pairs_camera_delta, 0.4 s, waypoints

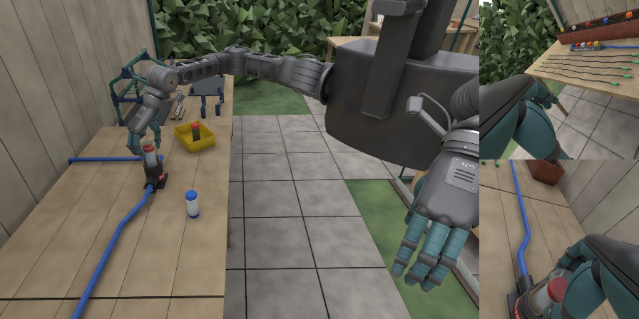R -288 -33 894, 2 81 58, -68 44 -59, 44, tips 15 17 125, 24 75 125, 6 76 125, -10 42 56. L 241 119 403, -11 83 55, 54 -41 74, 96, tips 15 12 123, 21 -106 124, 4 -106 125, -13 -107 122. Camera 614, -1 -82 -57

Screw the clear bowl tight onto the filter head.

R: position x=-2 y=+1 z=-1 rotation rx=+0.6 ry=+36.7 rz=+26.0 grip=-15 thumb thumb_x=+6 thumb_y=+49 thumb_z=-20 index index_x=-3 index_y=-25 index_z=-7 middle middle_x=-1 middle_y=-24 middle_z=-9 ring ring_x=-1 ring_y=+1 ring_z=-1 | L: position x=+0 y=+0 z=+0 rotation rx=+0.0 ry=-0.1 rz=+0.0
